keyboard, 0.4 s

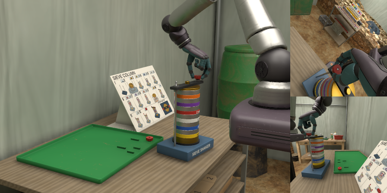R 217 246 1433, 0 100 1, 98 0 -19, 23, tips 16 26 124, 24 64 125, 6 65 125, -10 43 56, -22 41 51. Base. Camera 551, 0 23 97, 100 0 0

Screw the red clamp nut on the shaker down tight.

> f1 s1 q8 x1 thumb -2 -17 4 index 2 9 2 middle 0 10 3
